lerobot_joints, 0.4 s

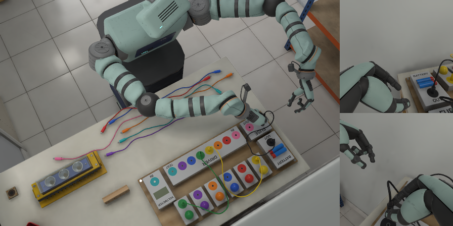R joints 117 19 -64 56 92 -60 85, 674 198 944, -11 61 -78, 98 18 0, 2, tips 11 28 105, 14 48 106, 6 37 56. L joints 108 83 -71 78 126 -59 57, 711 299 988, 11 -62 -78, -98 -18 0, 11, tips 13 -23 105, 13 -56 105, 6 -37 63. Torso joints 84. Base. Camera 944 -352 2180, -34 18 -92, 50 87 -1
{"right_j1.pos": 116.9, "right_j2.pos": 19.0, "right_j3.pos": -63.7, "right_j4.pos": 56.0, "right_j5.pos": 91.9, "right_j6.pos": -60.0, "right_j7.pos": 84.8, "right_grip.pos": 2, "right_thumb_x.pos": 11.4, "right_thumb_y.pos": 28.3, "right_thumb_z.pos": 104.6, "right_index_x.pos": 13.6, "right_index_y.pos": 48.2, "right_index_z.pos": 105.6, "right_middle_x.pos": 5.6, "right_middle_y.pos": 37.1, "right_middle_z.pos": 55.5, "left_j1.pos": 108.4, "left_j2.pos": 83.4, "left_j3.pos": -71.1, "left_j4.pos": 77.5, "left_j5.pos": 126.2, "left_j6.pos": -58.8, "left_j7.pos": 57.4, "left_grip.pos": 13, "left_thumb_x.pos": 13.0, "left_thumb_y.pos": -23.0, "left_thumb_z.pos": 104.6, "left_index_x.pos": 12.9, "left_index_y.pos": -55.6, "left_index_z.pos": 105.2, "left_middle_x.pos": 5.5, "left_middle_y.pos": -37.1, "left_middle_z.pos": 62.6, "t1.pos": 84.0, "forward.pos": 0.0, "left.pos": 0.0, "turn_left.pos": 0.0}

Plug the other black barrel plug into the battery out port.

{"right_j1.pos": 115.6, "right_j2.pos": 18.9, "right_j3.pos": -64.0, "right_j4.pos": 56.6, "right_j5.pos": 90.9, "right_j6.pos": -58.9, "right_j7.pos": 85.1, "right_grip.pos": 0, "right_thumb_x.pos": 12.4, "right_thumb_y.pos": 35.5, "right_thumb_z.pos": 102.9, "right_index_x.pos": 14.5, "right_index_y.pos": 41.4, "right_index_z.pos": 103.5, "right_middle_x.pos": 5.6, "right_middle_y.pos": 37.1, "right_middle_z.pos": 54.8, "left_j1.pos": 108.4, "left_j2.pos": 83.5, "left_j3.pos": -71.1, "left_j4.pos": 77.6, "left_j5.pos": 126.2, "left_j6.pos": -58.8, "left_j7.pos": 57.4, "left_grip.pos": 13, "left_thumb_x.pos": 12.9, "left_thumb_y.pos": -23.3, "left_thumb_z.pos": 104.2, "left_index_x.pos": 12.3, "left_index_y.pos": -55.6, "left_index_z.pos": 105.3, "left_middle_x.pos": 5.4, "left_middle_y.pos": -36.3, "left_middle_z.pos": 62.2, "t1.pos": 84.0, "forward.pos": 0.0, "left.pos": 0.1, "turn_left.pos": 0.0}
